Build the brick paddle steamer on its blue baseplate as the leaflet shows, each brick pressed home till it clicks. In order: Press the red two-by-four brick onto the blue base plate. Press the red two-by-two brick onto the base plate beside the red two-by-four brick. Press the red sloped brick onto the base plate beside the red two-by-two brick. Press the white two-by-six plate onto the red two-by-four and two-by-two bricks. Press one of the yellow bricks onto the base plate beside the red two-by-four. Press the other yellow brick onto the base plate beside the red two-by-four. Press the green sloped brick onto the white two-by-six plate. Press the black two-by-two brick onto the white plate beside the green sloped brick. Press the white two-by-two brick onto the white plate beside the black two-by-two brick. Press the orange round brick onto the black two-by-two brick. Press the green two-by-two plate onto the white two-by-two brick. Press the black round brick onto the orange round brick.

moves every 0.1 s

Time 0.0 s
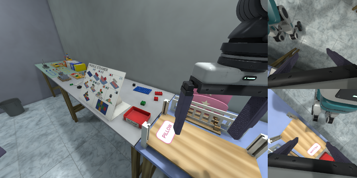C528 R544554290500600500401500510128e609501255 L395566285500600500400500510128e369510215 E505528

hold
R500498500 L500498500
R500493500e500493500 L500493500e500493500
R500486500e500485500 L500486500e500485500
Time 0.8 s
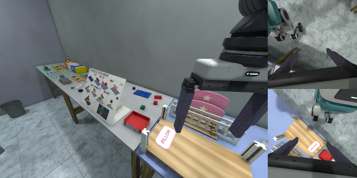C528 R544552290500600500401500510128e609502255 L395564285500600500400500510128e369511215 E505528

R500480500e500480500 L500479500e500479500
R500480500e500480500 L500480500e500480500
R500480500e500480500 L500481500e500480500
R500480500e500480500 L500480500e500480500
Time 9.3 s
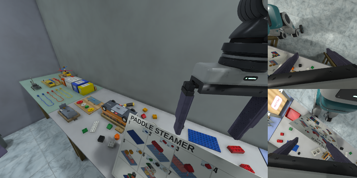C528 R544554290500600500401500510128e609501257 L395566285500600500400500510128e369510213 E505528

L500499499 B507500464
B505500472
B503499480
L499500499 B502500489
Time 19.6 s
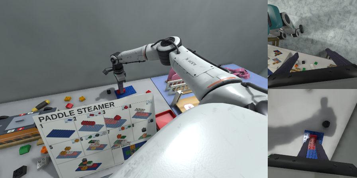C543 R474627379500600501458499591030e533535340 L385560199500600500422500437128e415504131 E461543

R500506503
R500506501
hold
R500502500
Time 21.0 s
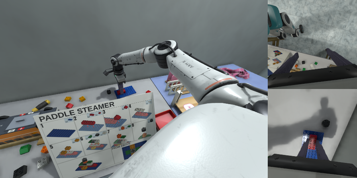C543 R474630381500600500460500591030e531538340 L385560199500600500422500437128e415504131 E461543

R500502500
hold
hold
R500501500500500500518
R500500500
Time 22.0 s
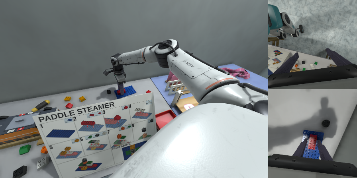C543 R474630380500600500460500591048e532537339 L385560198500600500422500437128e415504130 E461543

R500489500500500500510
R503477500
R518473500500497500500e522477502
R535475499500494500500e537478504
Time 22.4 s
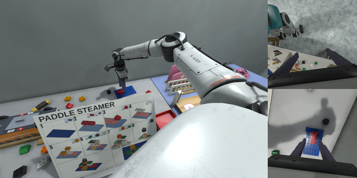C543 R479620380500600500457500590058e537531340 L385560199500600500422500437128e415504131 E461543

R546482499500493500500e548483502
R550491499500493500500
R552497500499494499500
R552499499499494499500
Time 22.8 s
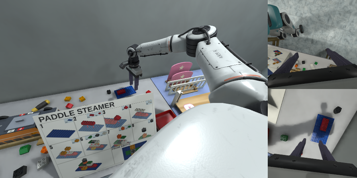C543 R501616380500600500448500585058e558526340 L385560199500600500422500437128e415504130 E461543

R553502499499493500500e549509491
R552504499500493500500
R547509500500494499500
R539512500500494499500
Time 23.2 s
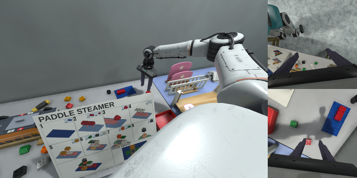C543 R523619380500600501439499579058e578530335 L385560199500600500422500437128e415504131 E461543

R526514499499494499500
R513514500499495499500
R504508501
R501502500
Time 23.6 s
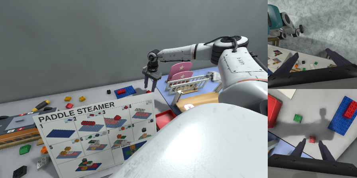C543 R528623379500600500435500576058e582532333 L385560199500600500422500437128e415504130 E461543

hold
R500500500
R499502500
R499510500
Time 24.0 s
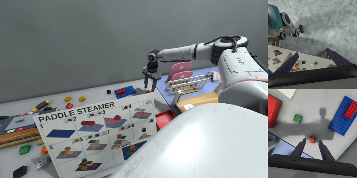C543 R528624379500600500435500576058e582532333 L385560199500600500422500437128e415504130 E461543

R500518499501501501500
R500519499
R500515500500500500500
R499508501
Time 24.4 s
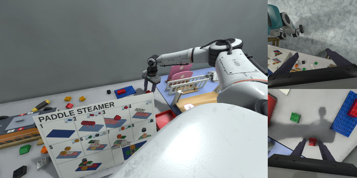C543 R528632379500600500435500576058e581534334 L385560198500600500422500437128e415504130 E461543

R499503500
R500500500
R500500500500500500460
R500500500500500500460
R500500500500500500460
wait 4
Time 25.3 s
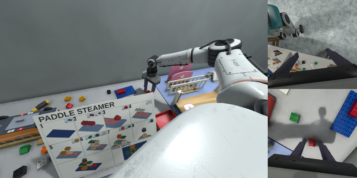C543 R528632379500600500435500576058e581535334 L385560199500600500422500437128e415504130 E461543

hold
R500500500500500500460
R500500500500500500490
R500500500500500500490
R500500500500500500490
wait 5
R500488500
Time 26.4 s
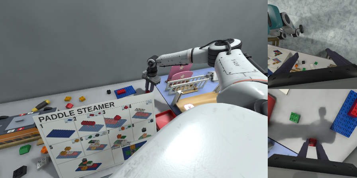C543 R528632379500600500435500576030e581535334 L385560199500600500422500437128e415504130 E461543

R497476500
R483470502500503500500
R467471504500507500500
R455478507500508500500
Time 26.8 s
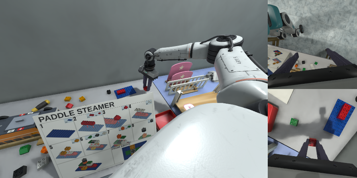C543 R523622380500600500438500578030e577531335 L385560199500600500422500437128e415504131 E461543

R449487508500508500500
R447495507500508500500
R447499507500508500500
R452504507501507501500
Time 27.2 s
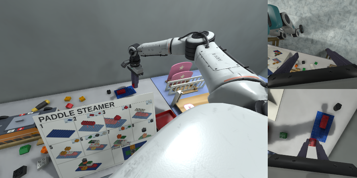C543 R501617383500600500448501586030e556530341 L385560199500600500422500437128e415504130 E461543

R460510506501507501500
R474513504501507501500
R487514503501506500500
R496509502
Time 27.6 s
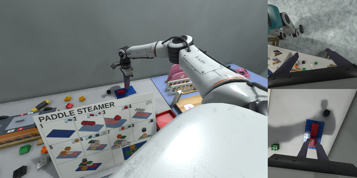C543 R485622385500600500459500591030e543534341 L385560198500600500422500437128e415504130 E461543

hold
hold
hold
R501506500499500500500
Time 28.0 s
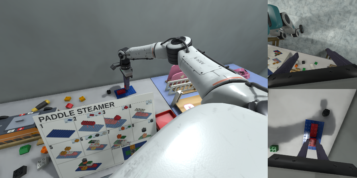C543 R485622386500600501459499591030e542535341 L385560199500600500422500437128e415504131 E461543

R501512500
R500514499
R499512500
R499508500
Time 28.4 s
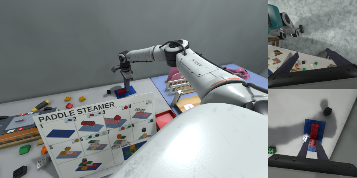C543 R485628385500600500459500591030e541538341 L385560199500600500422500437128e415504130 E461543

R498504499
R498503499
R500504499
R500503500
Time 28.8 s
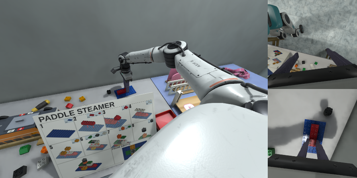C543 R485630385500600500459500591030e540539341 L385560199500600500422500437128e415504130 E461543

hold
hold
R500505500
R500510500
R500513500
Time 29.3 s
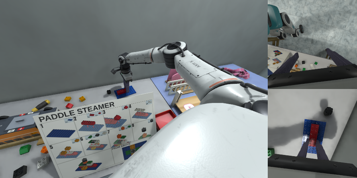C543 R484630385500600500459500591030e540539341 L385560199500600500422500437128e415504131 E461543

R500514500
hold
hold
R501508500
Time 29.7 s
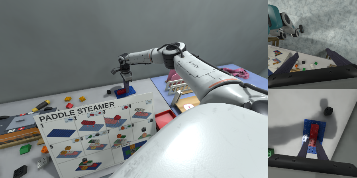C543 R484631386500600500459500591030e539540342 L385560199500600500422500437128e415504131 E461543

R501503500
R500502500
hold
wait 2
R500500500500500500518
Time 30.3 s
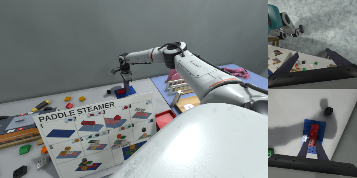C543 R484630385500600500459500591030e540539341 L385560199500600500422500437128e415504131 E461543

hold
R500499500
hold
hold
R500500500
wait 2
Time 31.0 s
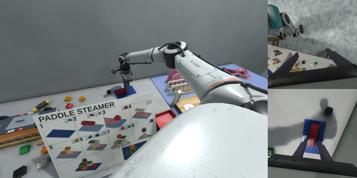C543 R485630385500600500459500591048e540539341 L385560199500600500422500437128e415504130 E461543

R500489500500500500510e501491500 Le500500500
R500476500e504485500
R499463500500503500500e506480499
R499454499499506500500
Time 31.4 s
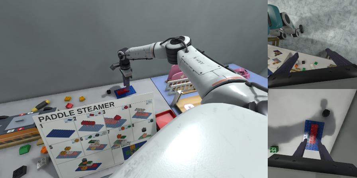C543 R485623385500600500460500592048e542533341 L385560199500600500422500437128e415504131 E461543

R498449499499507500500
R497449499500507500500
R497449499500507500500
R497449498500507500500
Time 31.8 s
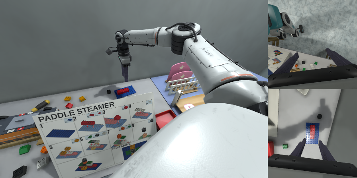C543 R483600385499600500470500595058e543523340 L385560199500600500422500437128e415504131 E461543

R497449498500506500500
R497449499499506499500
R497449499499507499500
R496450499500507500500e486477491
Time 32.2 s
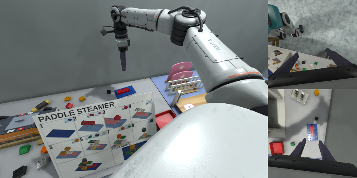C543 R482574384500600499481501598058e540514337 L385560198500600500422500437128e415504130 E461543

R497454499500507500500
R497459499500507500500
R497471499500506500500
R498482500500504499500
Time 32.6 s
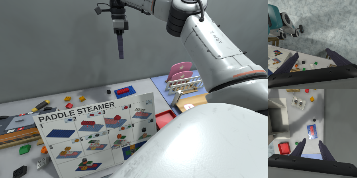C543 R481557384499600500492500600058e534507333 L385560199500600500422500437128e415504131 E461543

R500491500500502499500
hold
hold
hold
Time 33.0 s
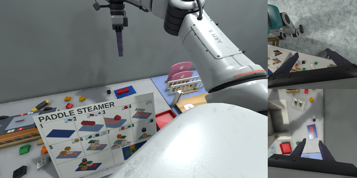C543 R481554384500600500493500600058e532506332 L385560199500600500422500437128e415504130 E461543

hold
B497500505
B493500514
B488500524
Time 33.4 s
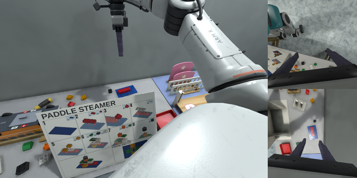C543 R481554384500600499493501600058e533506333 L385560198500600500422500437128e414504132 E461543

R499499499 L500500498 B482499534
B478499543
B474499550
R499500499 B470499557
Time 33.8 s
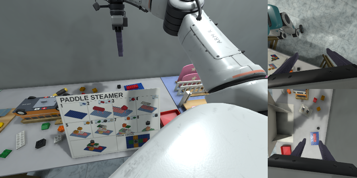C543 R480554384500600499493501600058e531506332 L385560198500600500422500437128e415504130 E461543

L501500499 B467498564
B464497570
R500499500 B462497573
B461497576
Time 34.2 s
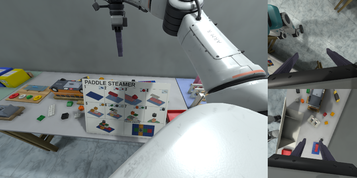C543 R480554384500600499493501600058e531506332 L385560198500600500422500437128e415504130 E461543

L500500499 B460497578
B460497579
B460497577
B461498575
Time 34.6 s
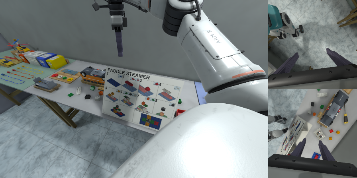C543 R480554384500600499493501600058e533506333 L385560198500600500422500437128e412504135 E461543

B463498572
B466498568
B469498562
B472498555
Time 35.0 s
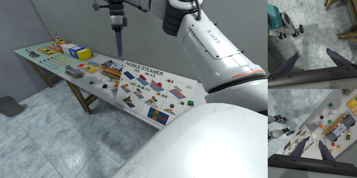C543 R480554384500600500493501600058e532506333 L385560198500600501422500437128e413505133 E461543

L500500501 B475499547
R501501501 B480499539
L500500501 B485500530
L500500502 B490500520
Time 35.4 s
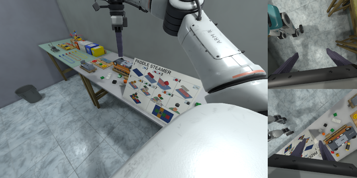C543 R480554384500600500493500600058e532506333 L385560198500600500422500437128e414504131 E461543

R500500501 B494500510
R501500501 L499500502 B501500503
B510500500
B520500500
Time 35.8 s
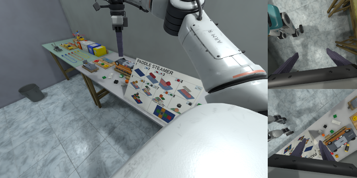C543 R480554384500600500493500600058e532506332 L385560199500600500422500437128e415504130 E461543

L499501501 B530500501
B539500501
B548500501
B554500501
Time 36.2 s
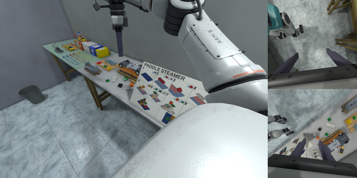C543 R480554384500600500493500600058e533506330 L385560199500600500422500437128e416504128 E461543

B559500501
B563500501
B565500501
B566500501
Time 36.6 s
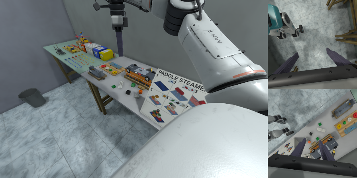C543 R480554384500600500493500600058e534506330 L385560199500600500422500437128e417504128 E461543

B564500501
B561500501
B557500501
B551500501
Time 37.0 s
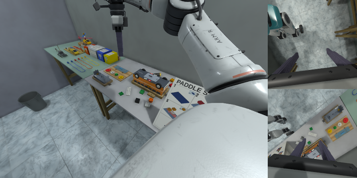C543 R480554384500600499493501600058e534506330 L385560199500600500422500437128e417504128 E461543

B543500501
B534500501
B525500501
B515500500
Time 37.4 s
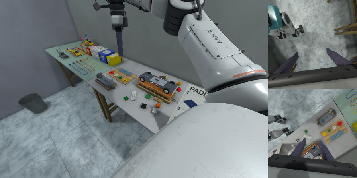C543 R481555384500600499493501600058e532506332 L385560199500600500422500437128e415504130 E461543

B506500499
B502500493
R501499499 B504500483
B508500472
